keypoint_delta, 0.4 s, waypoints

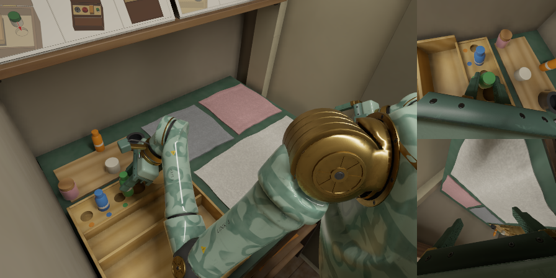R 392 524 600, -58 70 41, 5 54 -84, 110. L -199 601 458, -63 77 -10, -17 -1 99, 28. Base. Camera 1495, 3 69 72, 100 -4 0

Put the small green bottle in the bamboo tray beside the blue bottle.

R500500500 L501512500482481486479481503 B500500500
